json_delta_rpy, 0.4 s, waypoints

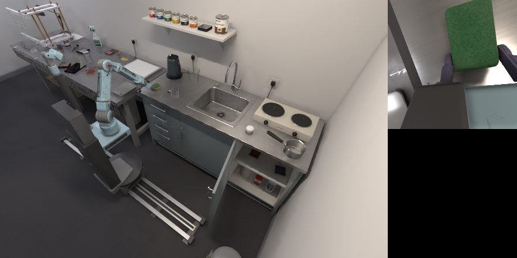R 634 69 407, 69 -9 -72, -12 -99 1, 72. Base. Camera -413 -1356 1558, 53 44 -72, 63 -78 -1

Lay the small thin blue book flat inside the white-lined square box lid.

{"arm": {"position": {"x": -0.4, "y": -0.2, "z": 0.3}, "rotation": {"roll": 0.1, "pitch": 0.3, "yaw": 0.9}, "grip": 0.46}, "base": {"forward": 0.0, "left": 0.3, "turn_left": 0.0}}
